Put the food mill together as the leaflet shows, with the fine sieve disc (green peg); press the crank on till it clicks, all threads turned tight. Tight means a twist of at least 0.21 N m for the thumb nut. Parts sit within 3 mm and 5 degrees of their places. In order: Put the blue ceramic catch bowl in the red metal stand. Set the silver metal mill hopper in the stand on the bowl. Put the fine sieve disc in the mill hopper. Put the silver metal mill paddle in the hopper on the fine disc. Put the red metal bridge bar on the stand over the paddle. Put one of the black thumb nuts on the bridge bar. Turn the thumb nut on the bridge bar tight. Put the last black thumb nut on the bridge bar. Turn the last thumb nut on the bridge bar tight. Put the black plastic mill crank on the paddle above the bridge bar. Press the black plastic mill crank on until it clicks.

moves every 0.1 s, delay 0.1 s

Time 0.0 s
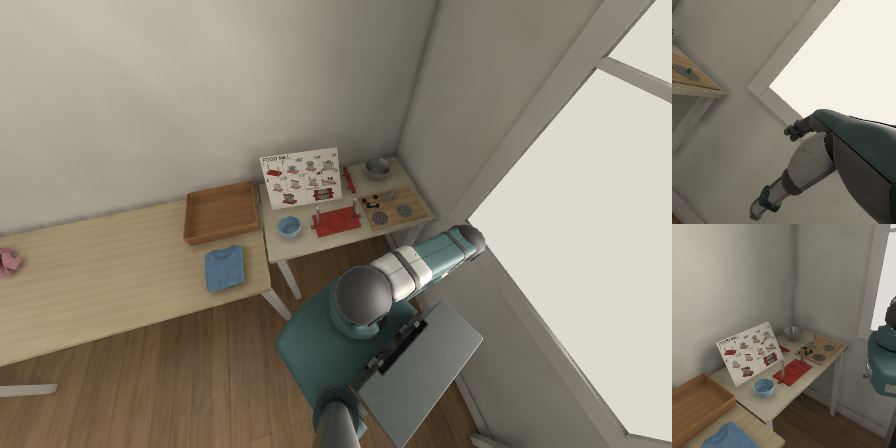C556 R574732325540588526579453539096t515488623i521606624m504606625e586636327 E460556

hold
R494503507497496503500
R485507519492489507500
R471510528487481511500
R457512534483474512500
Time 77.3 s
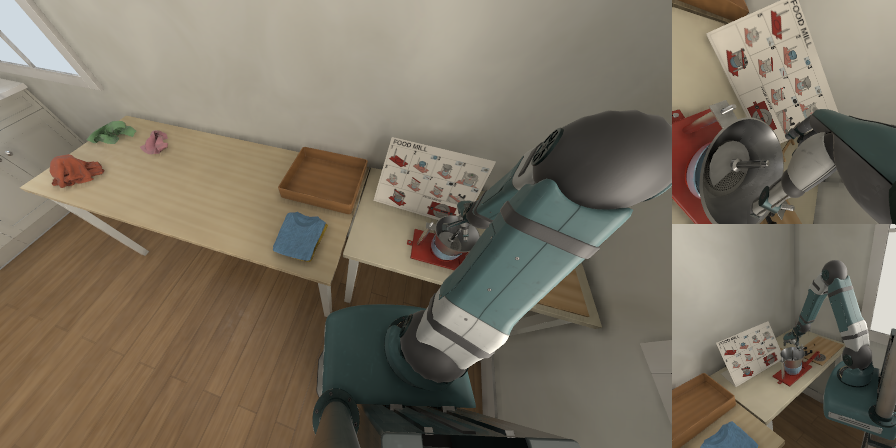C556 R613667363533594494518500598065t515492624i515599626m506543574e567541298 E502556

R537505489502509499500t500512495i500493498
R541507488502510499500t500511488i500493489
R541511487501510500500t501511484i501489482
R540514486501509500500t501511487i501490484
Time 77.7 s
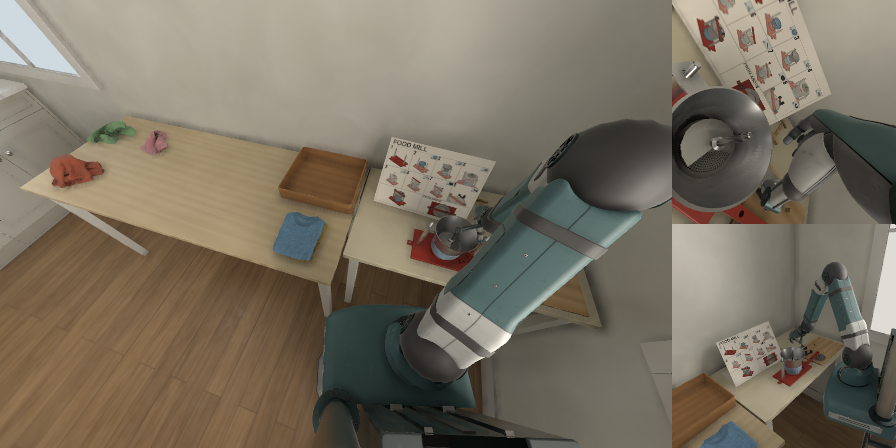C556 R628670358533594492531497595038t516510616i515584620m506543574e573544299 E502556

R538518484500508499500t500505493i501492492
R536522483500507499500t500503498i500497498
R533525482499507500500t500502499
R530527482499506500500t500504499i500498499m500500499
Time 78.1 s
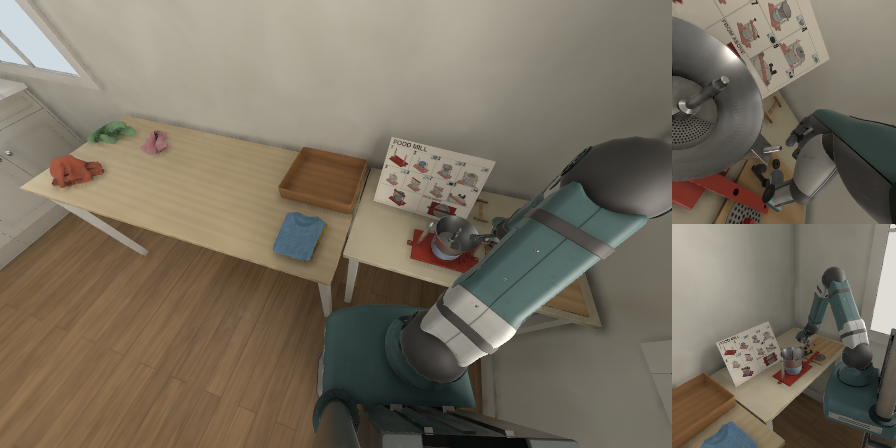C556 R644678352532594488543497590026t516518607i516575608m506543574e584551301 E502556

R527530481499505500500t500501500i500499500m500500501
R523532481499505500500t500502500i500497499m500500499
R520535481499504499500t500499500i500500501m500500501
R516536483499503499500
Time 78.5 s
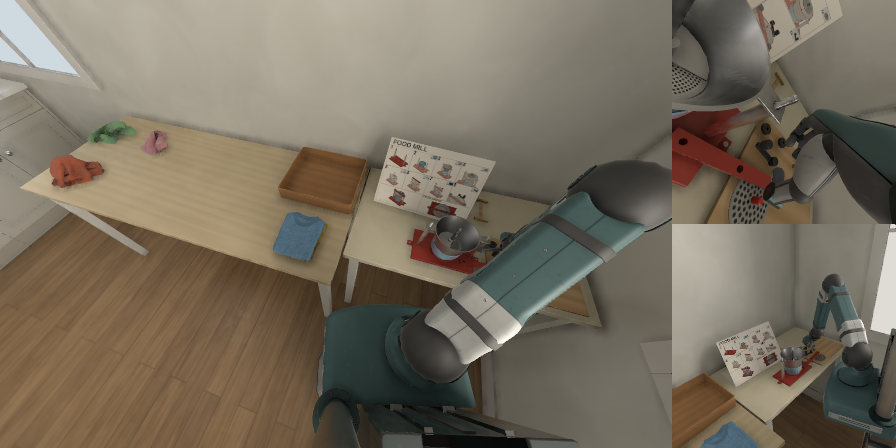C556 R654692344530594484550499587023t516521606i517573607m506543574e595560303 E502556

R510535488499502499500t500499500i500501500
R504532493
R501521497
hold
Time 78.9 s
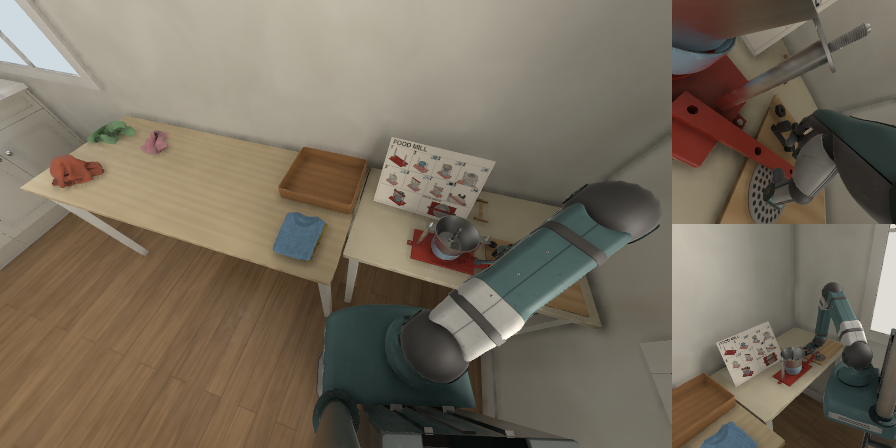C556 R658706339530594482552500585024t516520606i517574607m506543575e604572305 E502556

hold
hold
R497509504499498500500
R494519508499497500500
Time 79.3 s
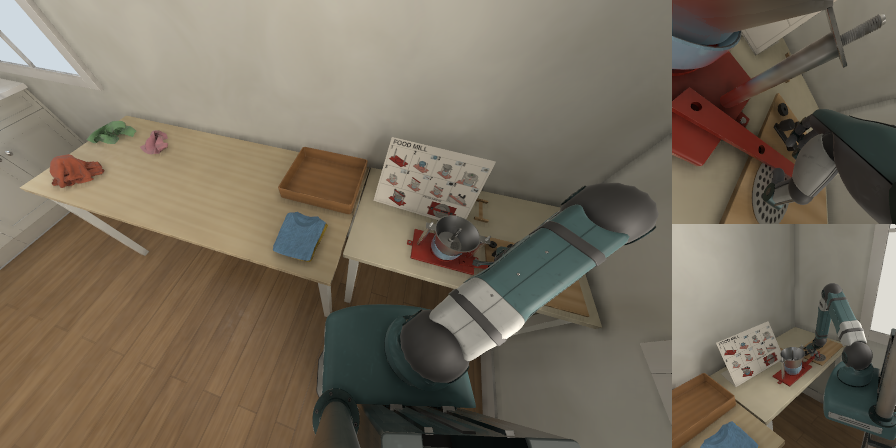C556 R658707339531593482552499586024t516520606i517574607m506543575e605574306 E502556

R494521508
R496517505
R498513502500500500500
R499510500
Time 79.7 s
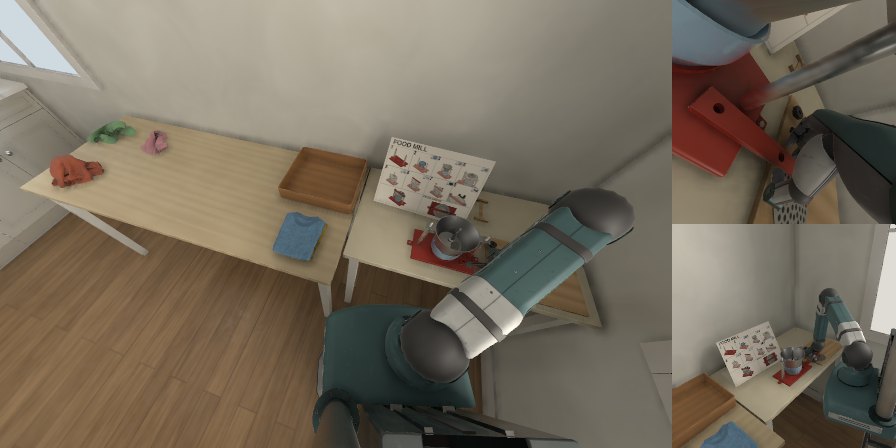C556 R656715342531593482549500587024t516520606i517574607m506543575e607580309 E502556

R500506500
hold
Rt501504501i500496502
hold
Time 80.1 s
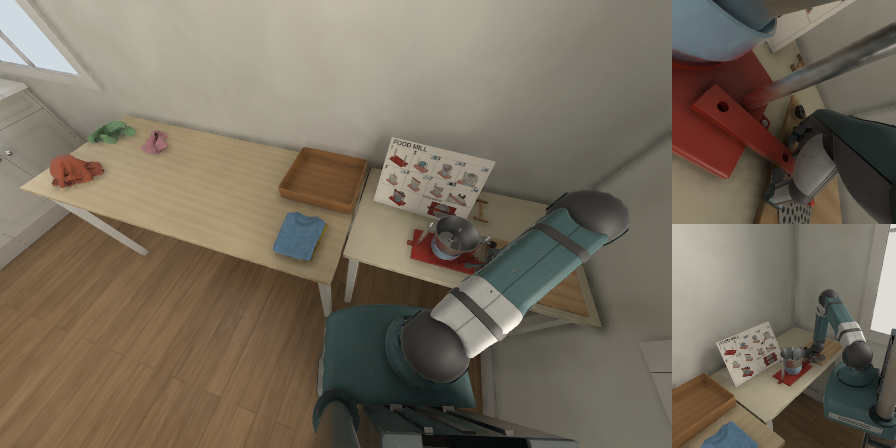C556 R656716343531593483550499587024t516520606i517573606m506543575e608582310 E502556

hold
Rt501504500i501496501
Rt500498500i500496501
Ri501496501
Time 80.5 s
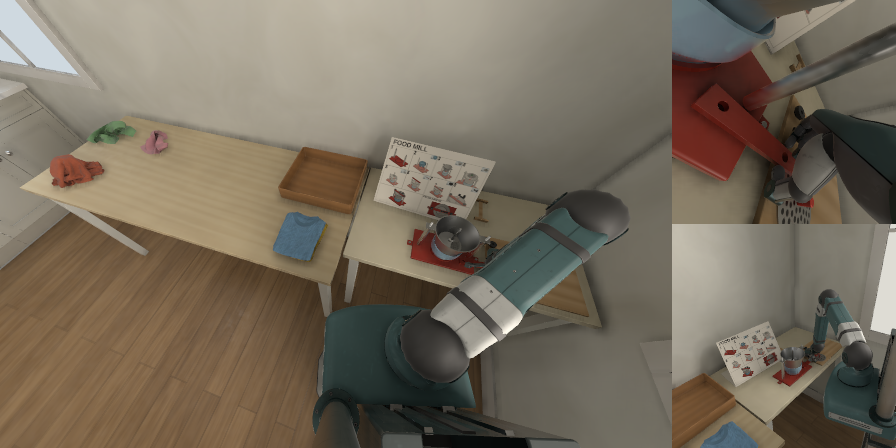C556 R656716343532593483550499587018t517524606i517570607m506543575e608582310 E502556

Ri501496501
Ri501496501
Ri500496501
Rt500501500i500500501
Rt500504499i500498500m500500497
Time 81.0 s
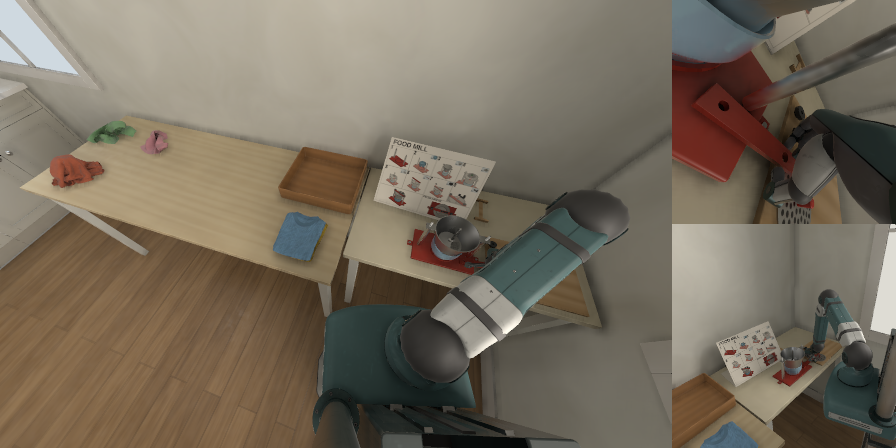C556 R656716343532593483550499587019t516521606i517567607m506543575e608582310 E502556

hold
Rm500500497
Rt500502500i500497501m500500497
Rm500500497
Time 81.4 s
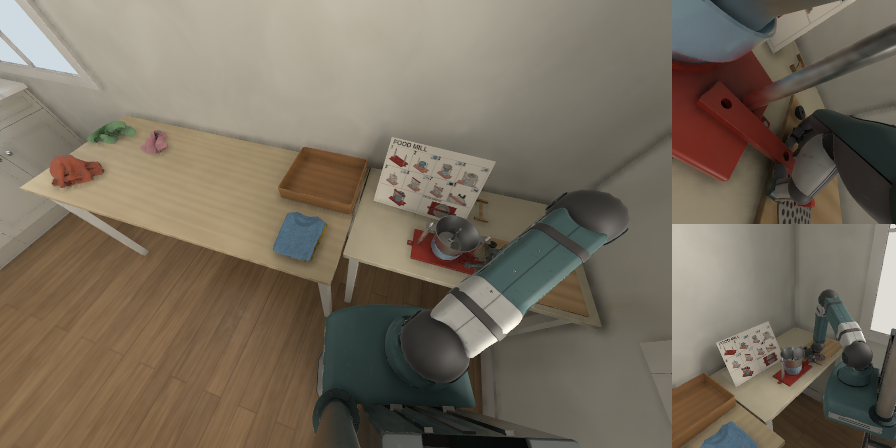C556 R656716343532593483549499587015t516525605i518566606m506543571e608582310 E502556

Rm500500497
Rt501502500m500500497
R498502498i501496500m500500497
R498499498i500496500m500500497
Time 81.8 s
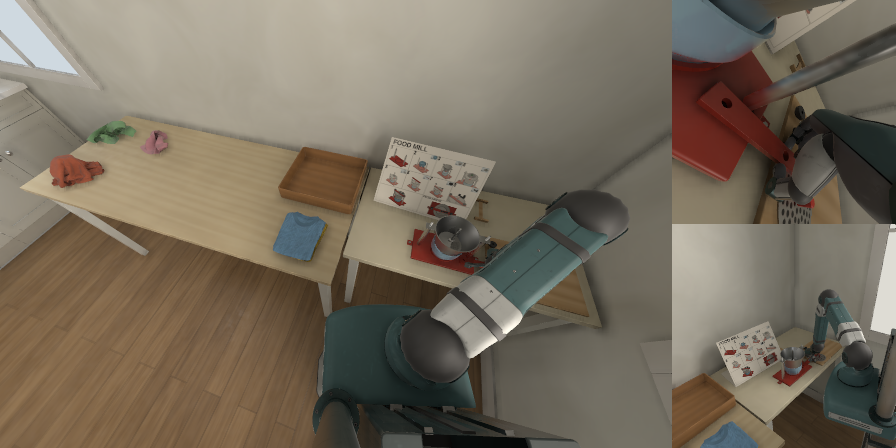C556 R656716343532593483549499587014t517526606i517566606m506543567e608582310 E502556

R499495498m500501498
R500492498t500502499i501495499
R501490499t499501499i500497499
R500490498m500500501
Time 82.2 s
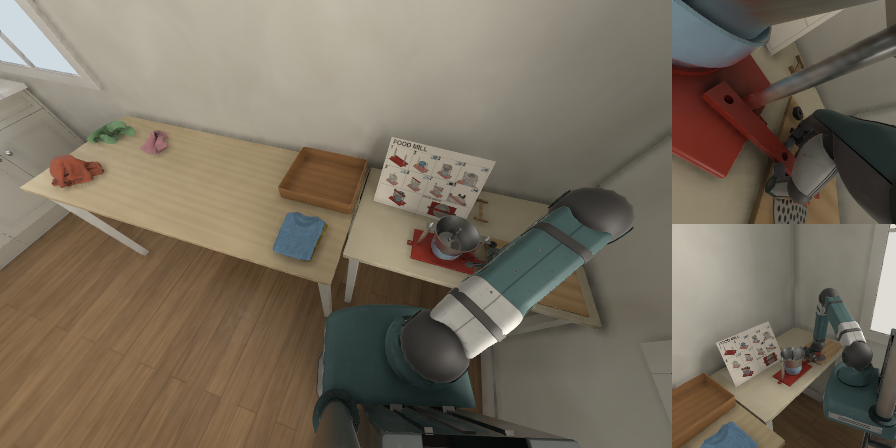C556 R656714342531593482549500587013t518527606i518565607m506544565e607580309 E502556

R499490498m500500502
R499490497
R499493497m500500502
Rt500502500i501496499m500500501
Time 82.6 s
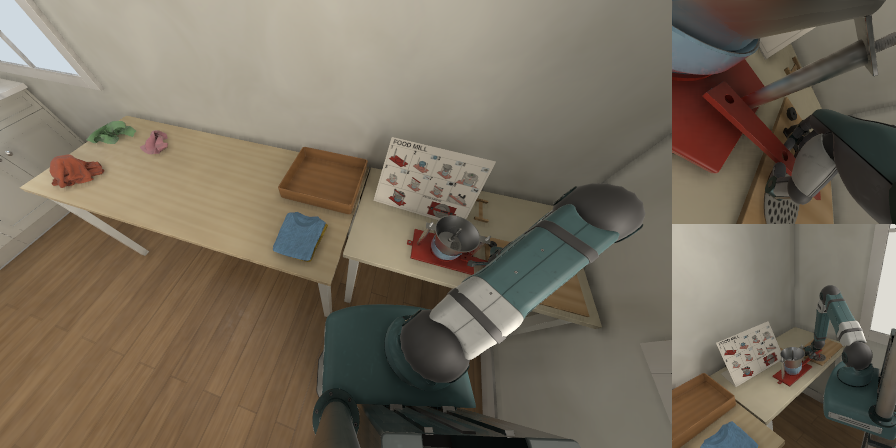C556 R655710341531593482549500587013t517527606i517565607m506544567e605576308 E502556

Rm500500499
Ri501495498
Rm500500498
R502496497500501500500t499502499
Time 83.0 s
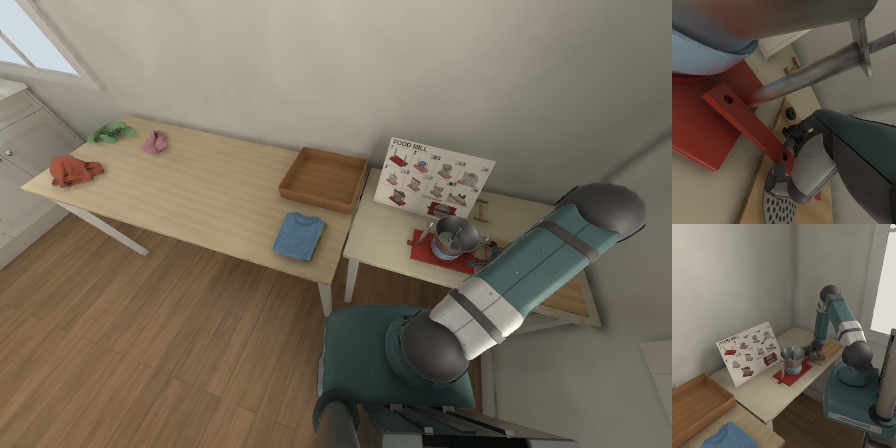C556 R655710341531593482549500587013t518527607i518565608m506544566e605576308 E502556

R507490492500502500500m500500499
R509484488500503500500
R510480487500503500500
R508475486500504500500
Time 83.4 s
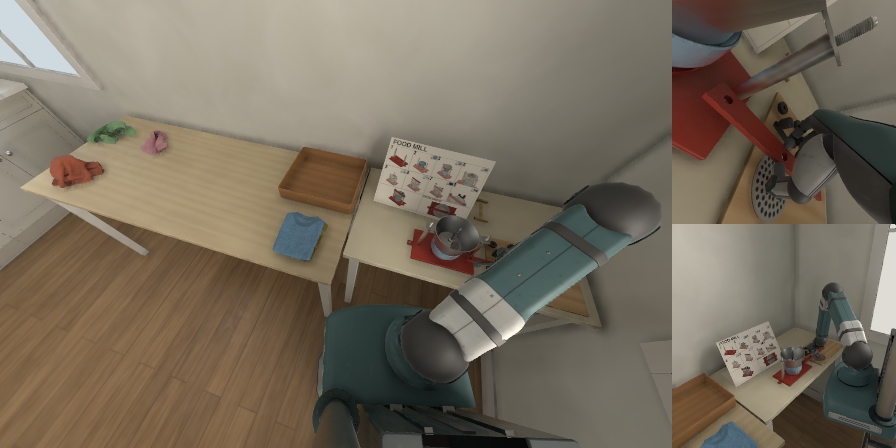C556 R658705337531593481552500585012t517527607i518565608m506544565e605573305 E502556

R505469484501505500500
R501464484502505500500
R499462486502505501500
R497461491503505501500
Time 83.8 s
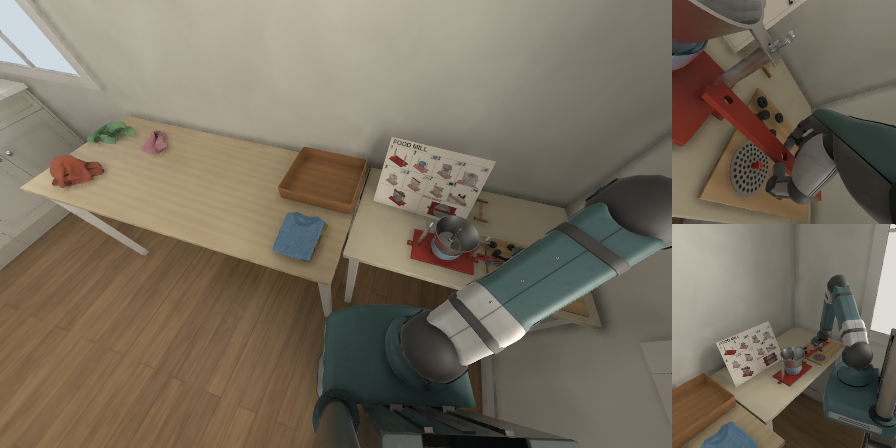C556 R659691331529594481558498581012t517527607i518565608m506544565e600562298 E502556

R494461496505506501500
R490464504506505501500
R486469514506503502500
R482476522506501502500
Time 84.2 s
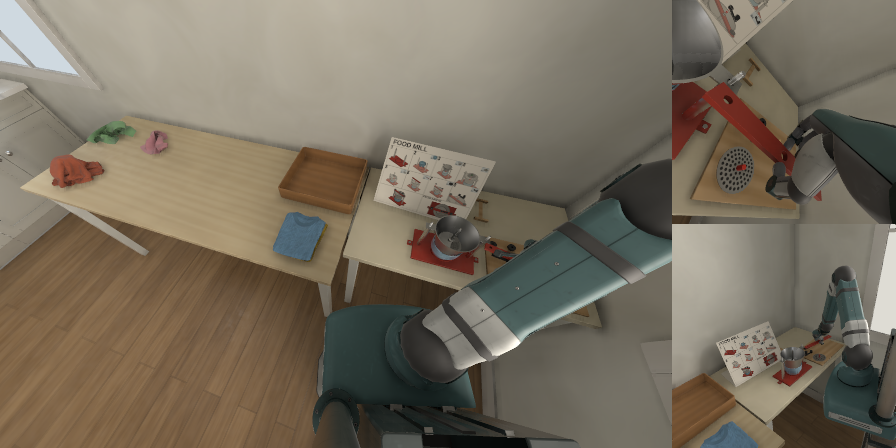C556 R656675331527595486564493577012t517527607i518565608m506544565e590550292 E502556

R478483526505499502500
R475487527505497502500
R471490527504496502500
R469492526504495502500
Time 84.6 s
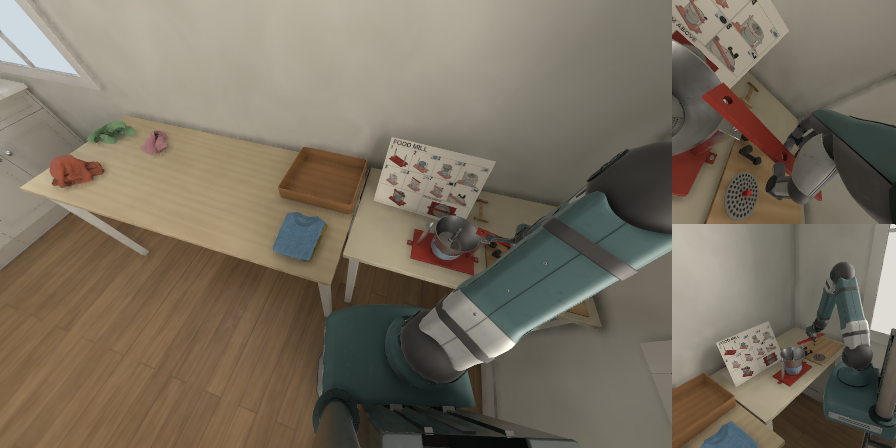C556 R646668342524597494562489577012t517527607i518565608m506544565e582545292 E502556

R468494525503495502500
R467496524503495502500
R466497522503494502500
R464498521502494501500
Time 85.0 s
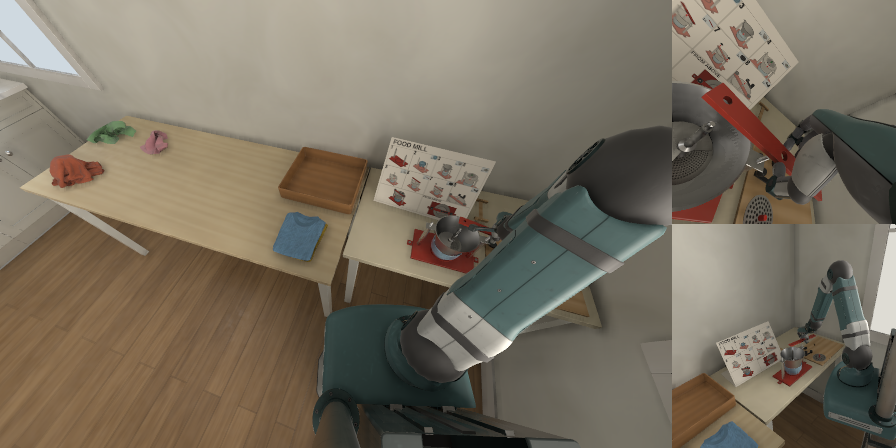C556 R633666352522598500557487581012t517527607i518565608m506544565e575543294 E502556

R464499520502493501500
R466504517502494501500
R471511514502495501500
R480512509501496501500
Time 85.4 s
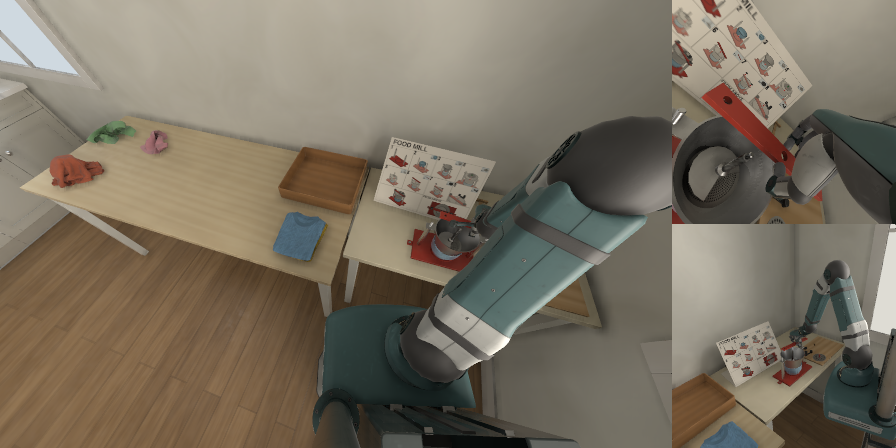C556 R619667360520598505549485586012t517527607i518565608m506544565e570542297 E502556

R491505505
R497500502
hold
hold
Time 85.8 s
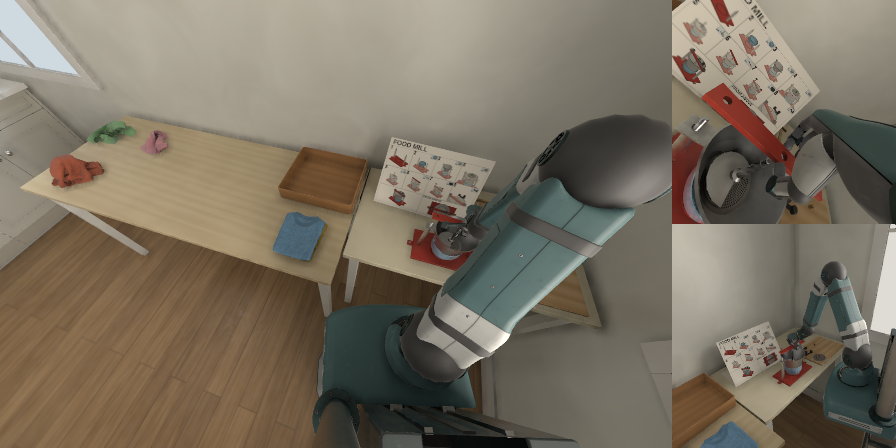C556 R615669362520598506547485587012t517527607i518565608m506544565e570543300 E502556

R499503501499499501500
R498505501497499501500
R499505501498499501500
R499503500
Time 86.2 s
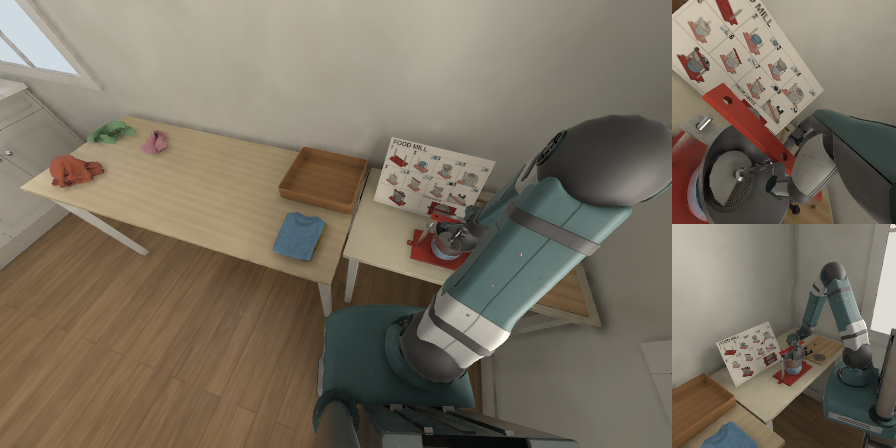C556 R614671362519598504546487588012t517527607i518565608m506544565e570544300 E502556

R499504500
R500506500
R500508500
R500509500
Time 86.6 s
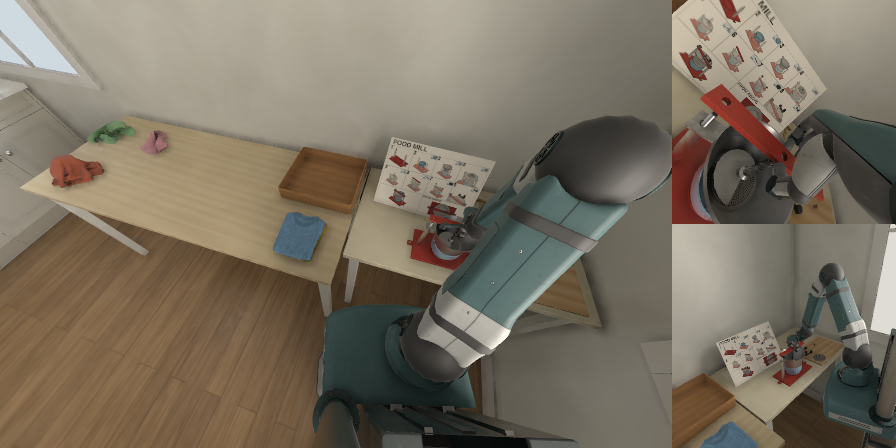C556 R614673362518598504546488588012t517527607i518565608m506544565e571545302 E502556

R500509500
R500509500
R500509500
R500509500
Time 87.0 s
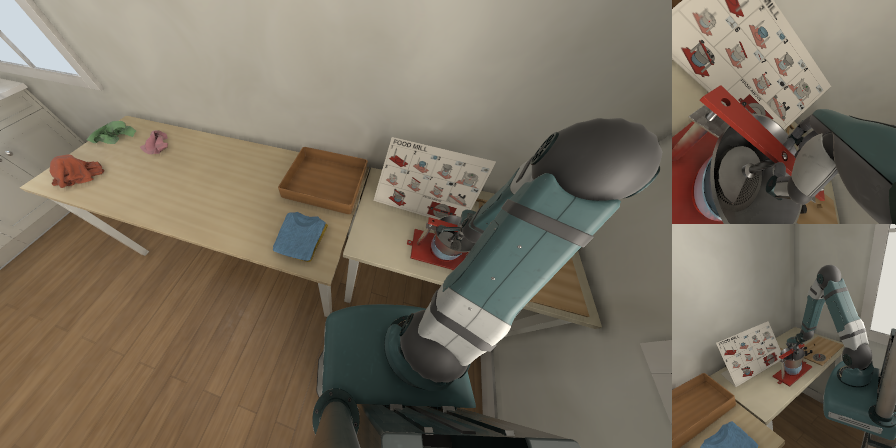C556 R614677362518598504546488588012t517527607i518565608m506544565e573547305 E502556

R500510499
R500511500
hold
R500501500
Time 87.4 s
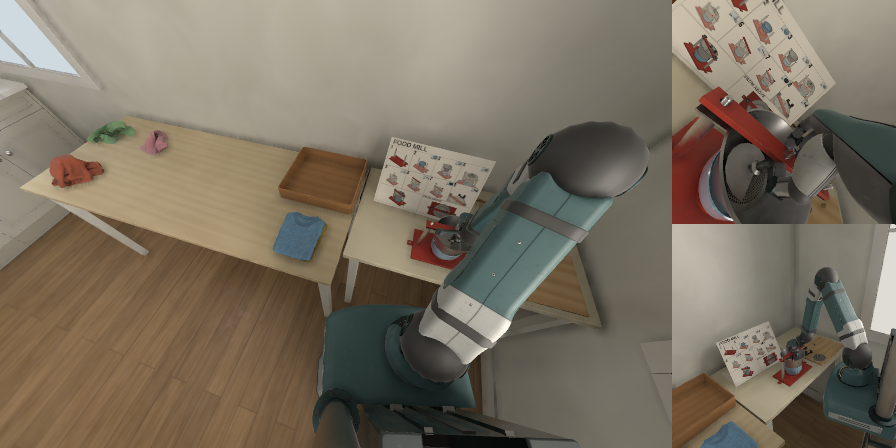C556 R614681362518598504546488588012t516527607i518565607m506544564e575550307 E502556

hold
hold
R500501500
R500502499i501496498
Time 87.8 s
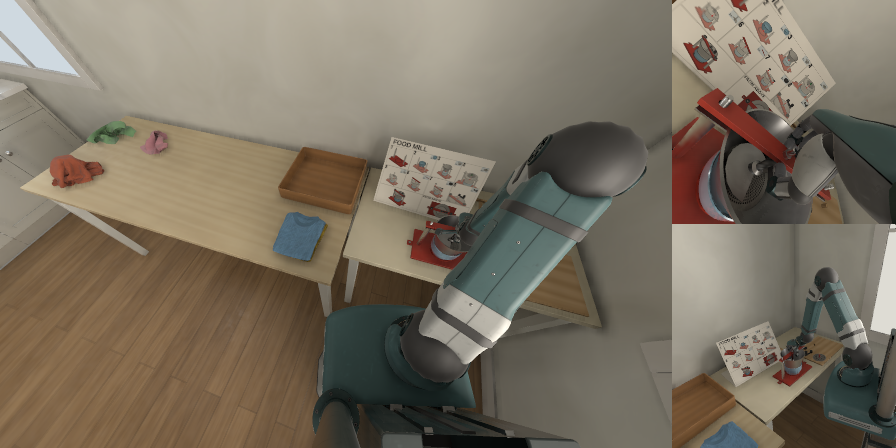C556 R614681363518598504546488588012t516527607i518565607m506544564e576550308 E502556

Rt500501500i500499500
Rt500499500i500501500
Rt500496500i500503500
Rt499495500i499505500
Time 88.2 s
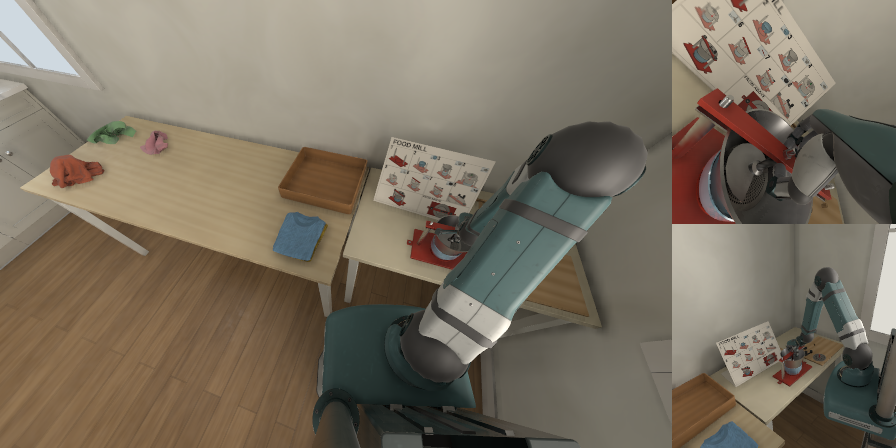C556 R614681363518598504546488588014t516526607i518566608m506545564e576550308 E502556

Rt498490500i499510500m500500503
Rt500494500i499508500m500497506
Rm500498508
Rt501500499m500500507
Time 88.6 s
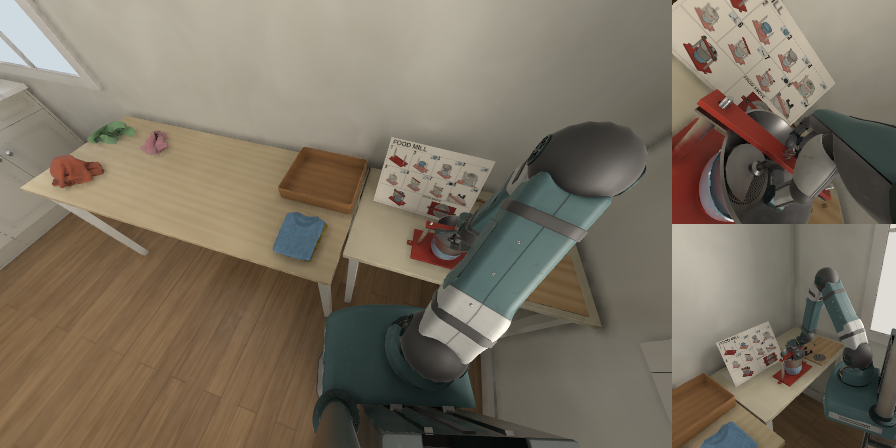C556 R614681363518598505546487588026t515518607i517575608m506543566e575550308 E502556

Rm500500508
Rm500501508
Rm500502508
hold
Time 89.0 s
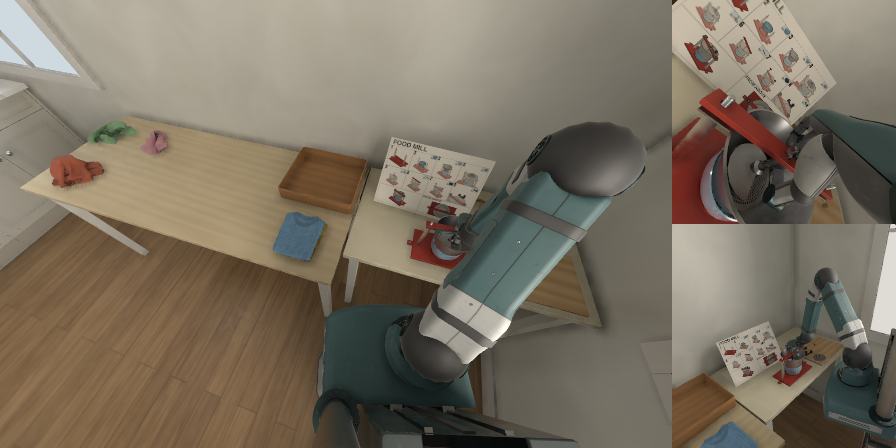C556 R614681362518598504546488588026t516518606i517576608m506543576e576550308 E502556

R501498500m500502504
R501489500m500502502
R501480500m500500499
R500484499m500499496
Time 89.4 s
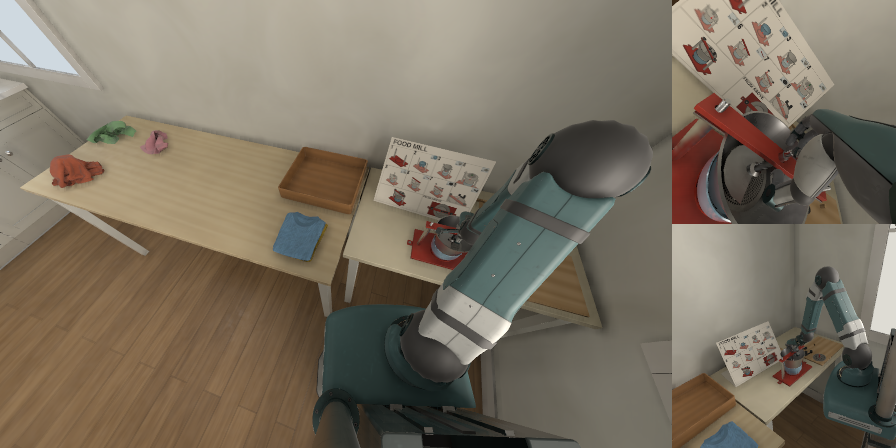C556 R614678362518598504546488588028t516518606i517576608m506545581e575549307 E502556

Rm500498495
Rm500499496
hold
hold
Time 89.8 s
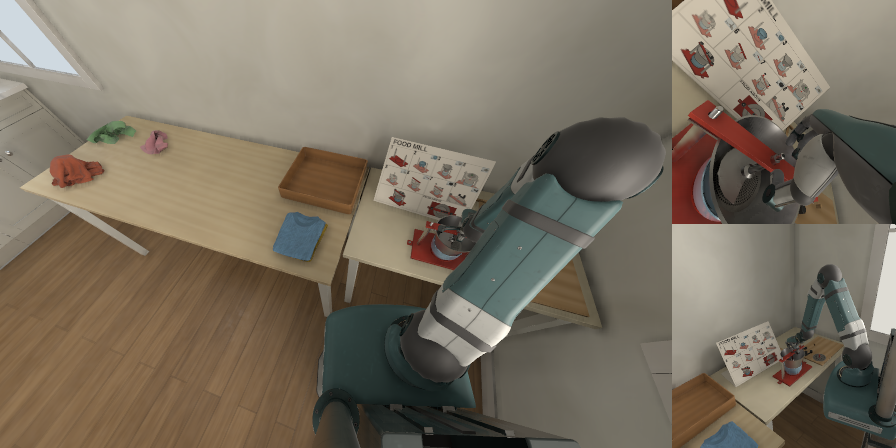C556 R614676362518598504546488588027t516518606i517576608m506544575e573546304 E502556

Rt501499504i499503506m500500499
Rt502492512i498512514
Rt499482517i498523516
Rt497474512i500524509
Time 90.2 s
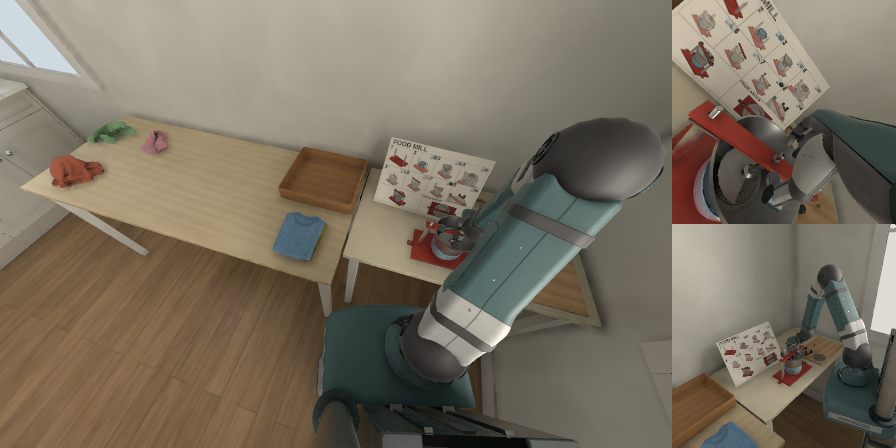C556 R614676362518598504546488588036t518513615i515585619m506544574e573547304 E502556

Rt499479505
Rt500488500i501506499
Rt500495499
hold
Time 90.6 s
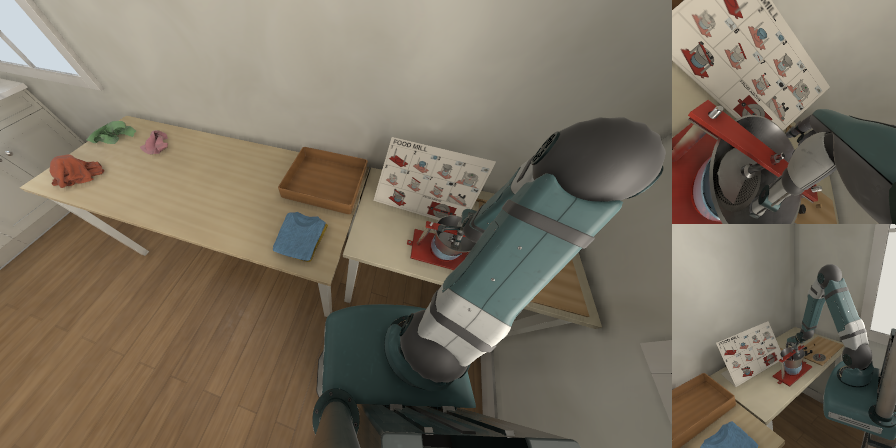C556 R614676362518598504546488588071t516488623i515606624m506544574e573547304 E502556

R503499499t499505501i500495502
R517494495498504501500t500511501i500489501
R534488491496508503500t500513501i500489501
R549488487495510504500t500512500i500488500
R558492485494510503500t500512500i500488500
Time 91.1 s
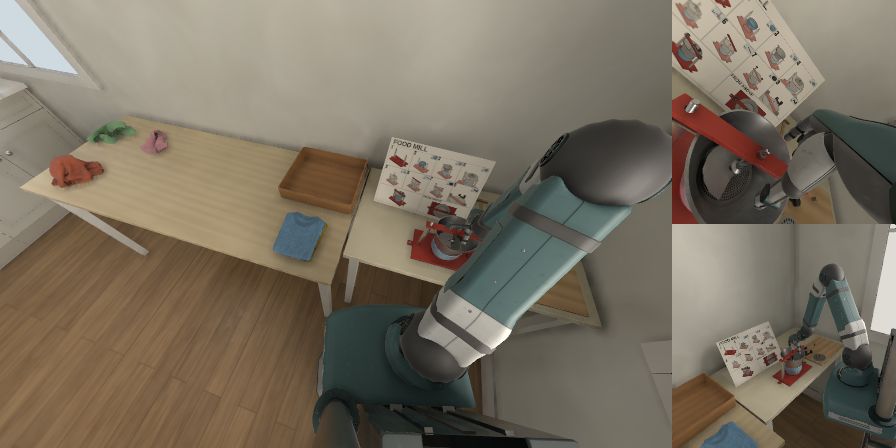C556 R621673360516599501551491586056t516498625i515595625m506544574e574546301 E502556

R561502487495509502500t500512500i500487500
R562511491496507501500t500507500i500493500
R560520498497505500500t500505500i500497500m500500499
R558527504498504499500i500496500m500499500
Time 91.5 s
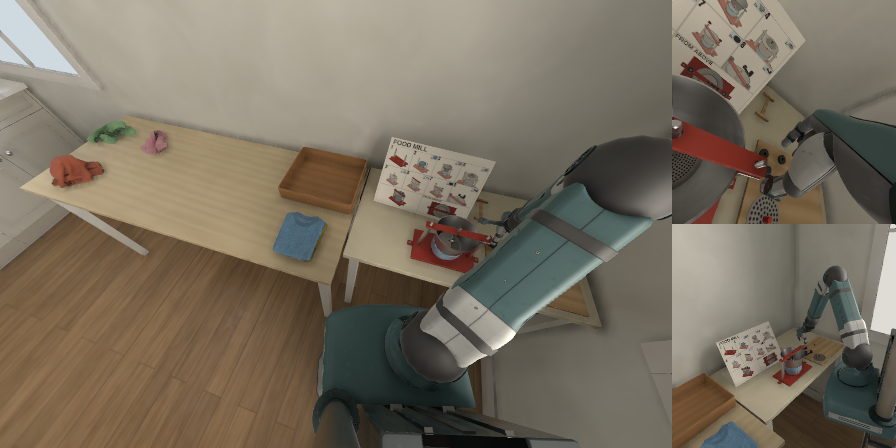C556 R646673355512599491562499578036t515511625i515581625m506544574e585551300 E502556

R554532509t500503500i500496500m500500501
R552534513499502498500t500503500m500500501
R549537516t500501500i500498500
R544539517500502499500t500505499i500494499m500500498
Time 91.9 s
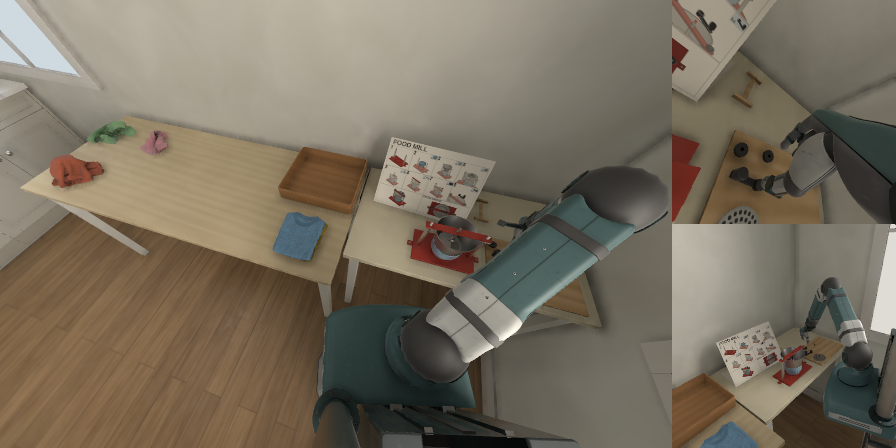C556 R670686359512599488566501575031t515515624i515578625m506544575e600567306 E502556

R532537514t500501500i500498500m500500499
R520531509501501498500t500506500i500495500m500500498
R510518504t500499500i500503500m500500501
Rt500499500i500503500
